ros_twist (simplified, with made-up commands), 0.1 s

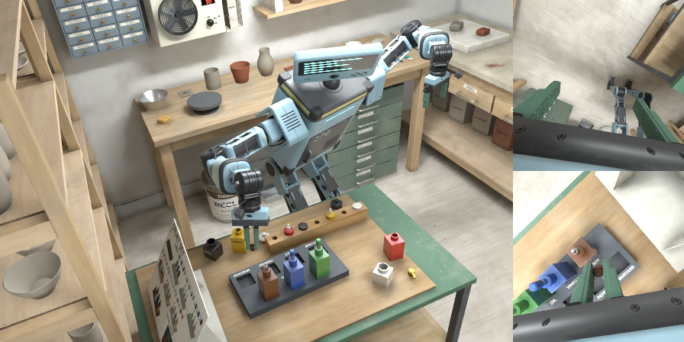R 448 -698 218, 27 -28 -92, -71 -71 1, 15. L 368 364 278, 0 0 -100, 0 -100 0, 110. Base. Camera 1330 -1248 1238, -67 46 -58, 62 78 -10

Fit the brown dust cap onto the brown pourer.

right_twist: {linear: {x: 0.133, y: -0.002, z: -0.052}, angular: {x: 0.00, y: 0.00, z: 0.00}}
right_gripper: {position: 0.000}
left_twist: {linear: {x: 0.000, y: 0.000, z: 0.000}, angular: {x: 0.00, y: 0.00, z: 0.00}}
left_gripper: {position: 0.110}
cmd_vel: {linear: {x: 0.000, y: 0.000}, angular: {z: 0.00}}
